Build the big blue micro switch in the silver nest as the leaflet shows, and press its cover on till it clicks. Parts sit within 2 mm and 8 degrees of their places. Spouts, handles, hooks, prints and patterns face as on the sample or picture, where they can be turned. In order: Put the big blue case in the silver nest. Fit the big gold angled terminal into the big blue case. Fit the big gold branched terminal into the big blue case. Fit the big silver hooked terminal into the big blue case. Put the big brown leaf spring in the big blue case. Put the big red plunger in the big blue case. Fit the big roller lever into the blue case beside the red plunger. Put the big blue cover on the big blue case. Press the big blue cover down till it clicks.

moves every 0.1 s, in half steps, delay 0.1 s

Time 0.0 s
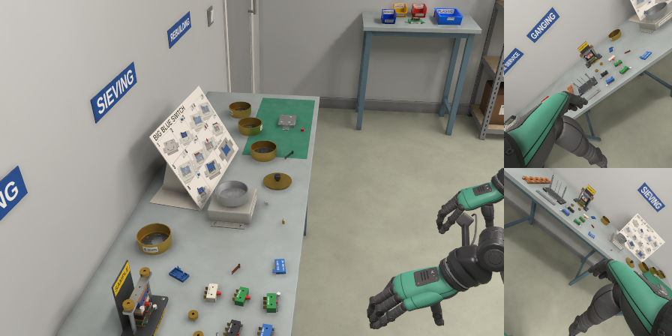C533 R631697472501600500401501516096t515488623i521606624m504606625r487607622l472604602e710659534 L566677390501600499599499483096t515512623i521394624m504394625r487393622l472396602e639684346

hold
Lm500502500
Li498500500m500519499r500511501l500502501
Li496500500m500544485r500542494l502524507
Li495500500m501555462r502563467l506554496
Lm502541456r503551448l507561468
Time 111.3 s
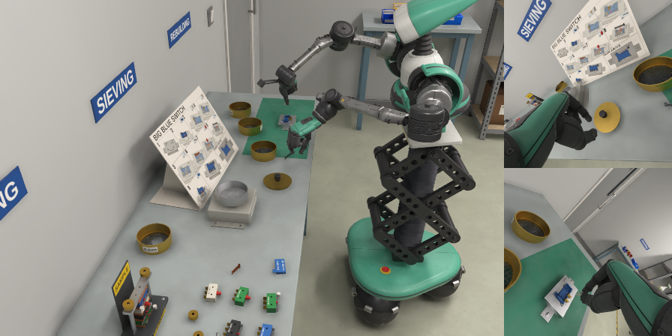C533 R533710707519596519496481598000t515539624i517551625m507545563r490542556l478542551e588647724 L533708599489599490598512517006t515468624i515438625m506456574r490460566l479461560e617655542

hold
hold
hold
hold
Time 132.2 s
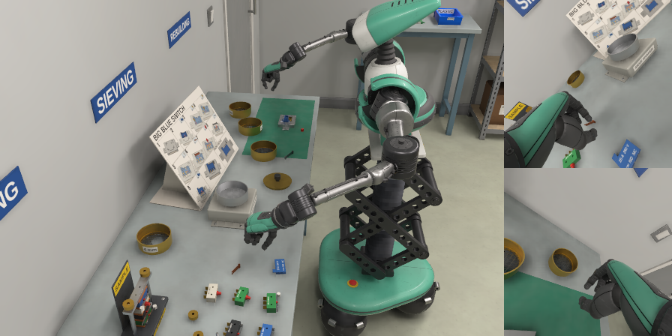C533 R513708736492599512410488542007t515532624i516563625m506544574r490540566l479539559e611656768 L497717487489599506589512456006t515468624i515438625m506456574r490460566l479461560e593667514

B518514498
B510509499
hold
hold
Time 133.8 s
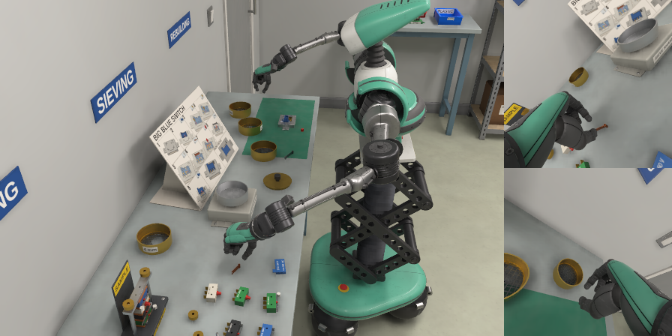C533 R504708732492599512410487543007t515532624i516563625m506544574r490540566l479539559e602656763 L485724484489599506588512453006t515468624i515438625m506456574r490460566l479461560e580667509

L493544505
L499532502
L500520500
L502512501
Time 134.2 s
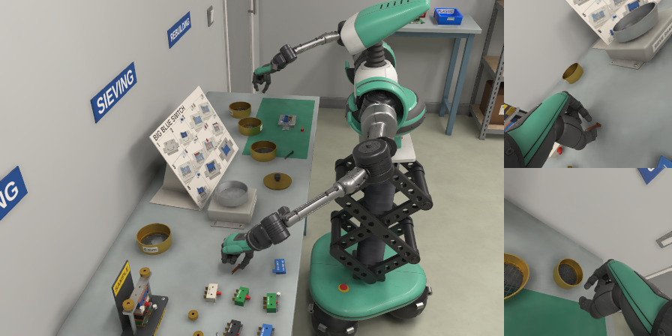C533 R504708732492599512410487543007t515532624i516563625m506544574r490540566l479539559e602656763 L483733486489599506587512453006t515468624i515438625m506456574r490460566l479461560e576667510

hold
L500502500
hold
hold
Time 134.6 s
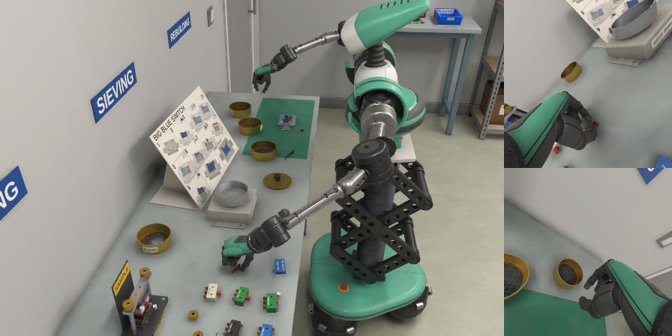C533 R505708732492599512410487543007t515532624i516563625m506544574r490540566l479539559e602656763 L483735486489599506587512453006t515468624i515438625m506456574r490460566l479461560e575667510

L500502500
L500506500
L502506501
hold
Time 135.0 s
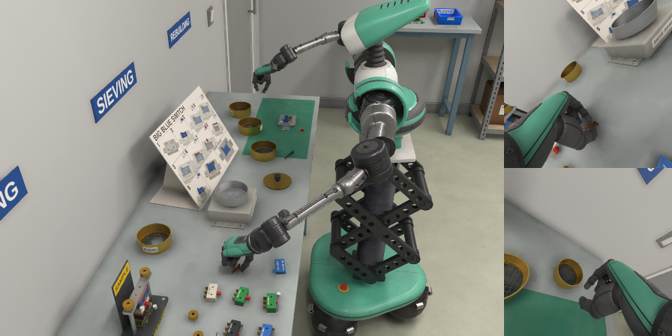C533 R505708732492599512410487543007t515532624i516563625m506544574r490540566l479539559e602656763 L483735486489599506587512453006t515468624i515438625m506456574r490460566l479461560e575667511

hold
hold
L496502499
L494500498t500498500i500502500
L494498498t500495500i501504500
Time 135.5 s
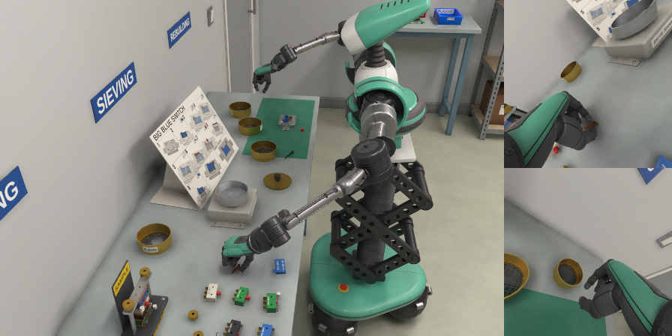C533 R505708732492599512410487543007t515532624i516563625m506544574r490540566l479539559e602656763 L483735486489599506587512453006t515468624i515438625m506456574r490460566l479461560e575667511

Li501504500
Lt500495500i500505500
Lt500496500i500504500
Lt500496500i500505500
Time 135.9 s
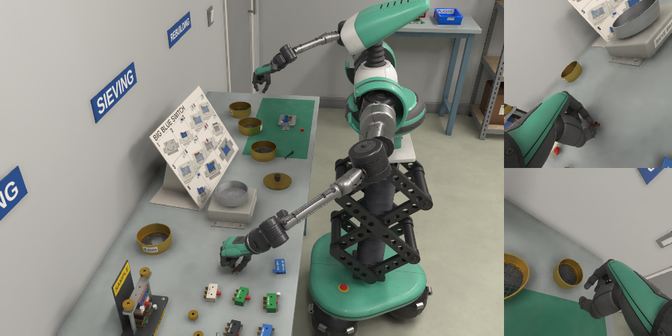C533 R504708732492599512410487543007t515532624i516563625m506544574r490540566l479539559e602656763 L482735485489599506587512453000t515463624i516442625m506456574r490460566l479461560e574667511

Lt500495500i501505500
Lt500499500i501503500
Lt500494498i501506498m500500499r500500499l500499499
Lt500491496i501509496m500500497r500500497l501500497
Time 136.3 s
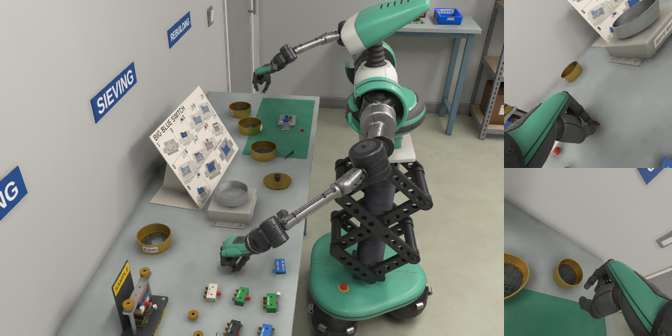C533 R504708732492599512410487543007t515532624i516563625m506544574r490540566l479539559e602656763 L482735485489599506587512453000t515460625i517446626m506456574r490460566l479461560e574667511

Lt501491497l501500497
L500496500t501491497i501509497m500500497r500500497l501500497
L500492500m500500497r500500497l501500497
L500486500m500500497
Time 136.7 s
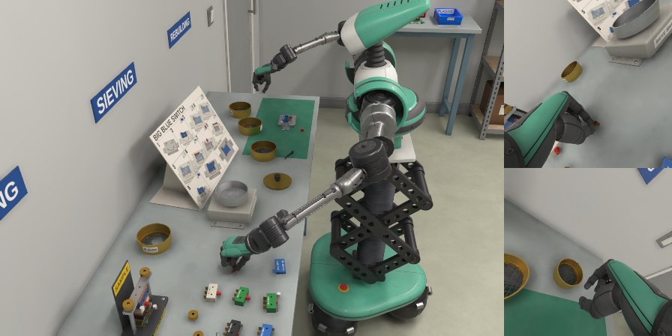C533 R504708732492599512410487543007t515532624i516563625m506544574r490540566l479539559e602656763 L482735485489599506587512453000t515459624i516447625m506456571r491460563l479461557e574667511

L502480501m500500497r499500497l500500498
L502474501
L500470500m500500497r500499497l500500498
L500466500
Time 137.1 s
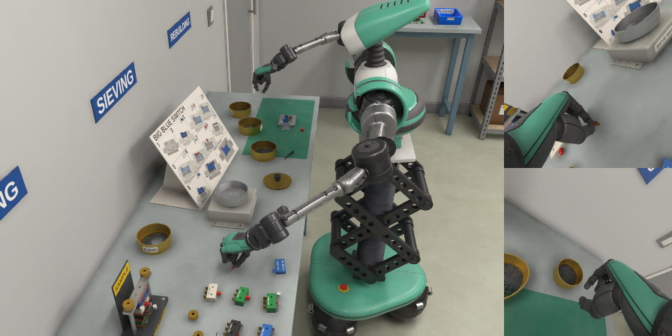C533 R504708732492599512410487543007t515532624i516563625m506544574r490540566l479539559e602656763 L482731485489599506587512453000t515459624i516448626m506456568r490460559l479461554e575666510

L500466500m500500497r500499498l500499498
L500478500
Lm500499498r499499499
hold
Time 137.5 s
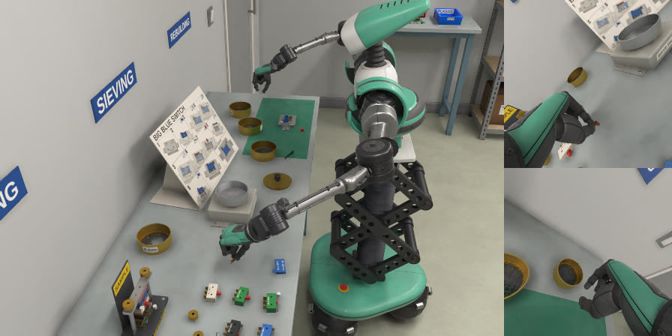C533 R505708732492599512410487543007t515532624i516563625m506544574r490540566l479539559e602656763 L482725485489599506587512453000t515459624i516448626m506456564r490459557l479460552e577666510

Lt502491497m500499499r500499499l500499499
L500496503
L500476513500502500500
L499456528500504500500
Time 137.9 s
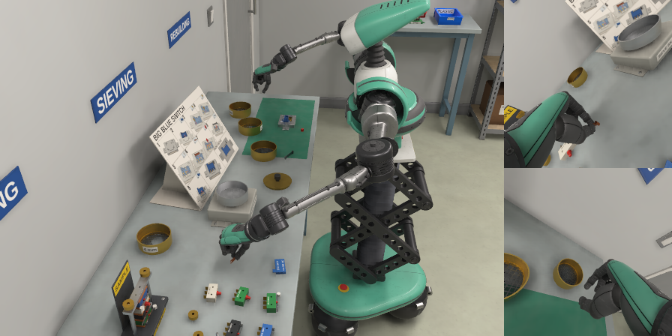C533 R504708732492599512410487543007t515532624i516563625m506544574r490540566l479539559e602656763 L482724486489599506587512453000t515459624i516448626m506455563r490458556l478459551e577666510

L500444558500518500500
L502444586500534500500
L502452602500546500500
L501462603500552500500
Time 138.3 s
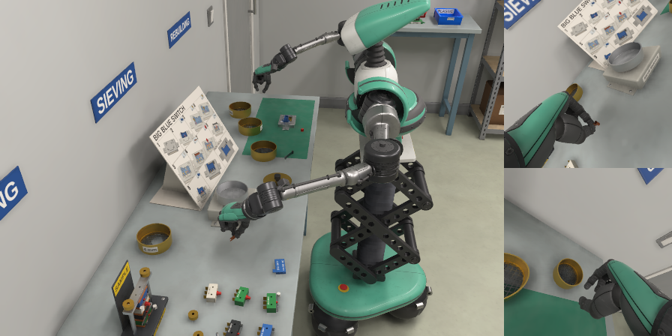C533 R505708732492599512410487543007t515532624i516563625m506544574r490540566l479539559e602656763 L482713499490599507578512439000t515459624i516448626m506455563r490458556l478459551e581666509

L502472602501556498500
L501478601501558498500
L502480599503560500500
L501482601503560500500
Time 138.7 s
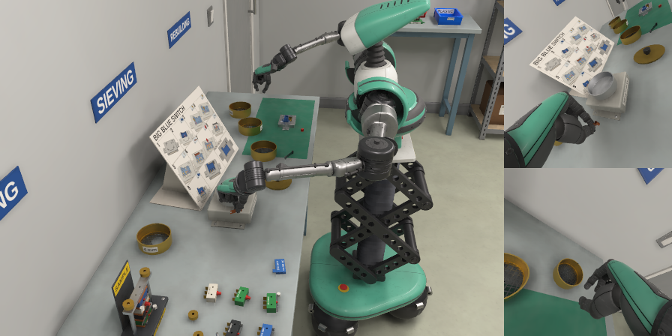C533 R505708732492599512410487543007t515532624i516563625m506544574r490540566l479539559e602656763 L483708520493599510548511413000t515459624i516448626m506455563r490458556l478459551e576664510

L502484599501560498500
L500486598501560498500e442480521
L502488596501560498500e439476524
L502488596501558498500e437478530
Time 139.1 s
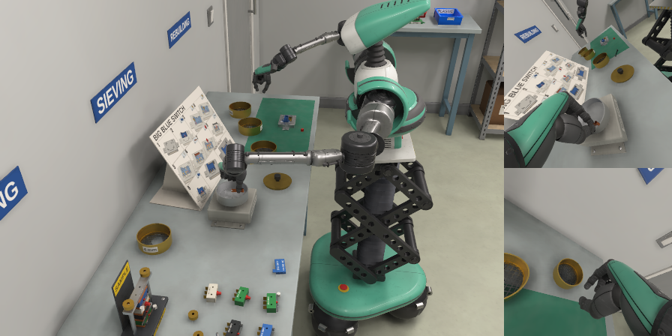C533 R504708732492599512410487543007t515532624i516563625m506544574r490540566l479539559e602656763 L483704541498599512507512401000t515459624i516448626m506455563r490458556l478459551e566662514

L503494598500558497500e435482536
L502492599501560498500
L502494599501560498500
L502496599501558498500
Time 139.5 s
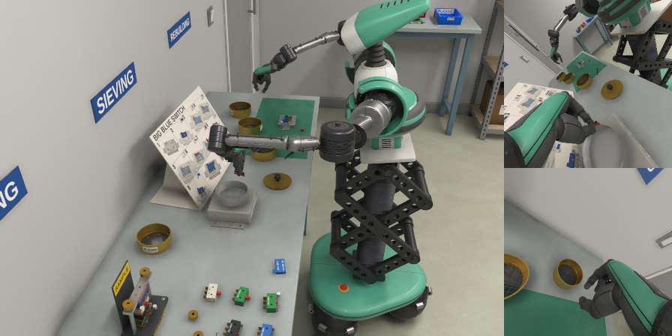C533 R504708732492599512410487543007t515532624i516563625m506544574r490540566l479539559e602656763 L484702561504599511464512407000t515459624i516448626m506455563r490458556l478459551e553657521

L502496599500558500500e435486560
L503498600500558500500e437484567
L502498602503556500500e440490573
L502500605501556498500e438498584
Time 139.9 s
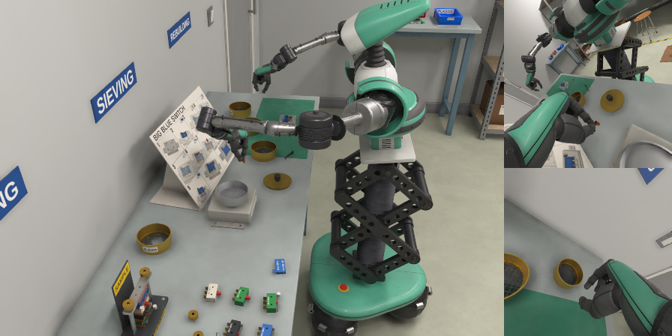C533 R504708732492599512410487543007t515532624i516563625m506544574r490540566l479539559e602656763 L485702582508599508429512430000t515459624i516448626m506455563r490458556l478459551e539655534

L504504606500556500500e443498591
L503508610500554500500e451496600
L503514613502546501500
L504520612502538501500
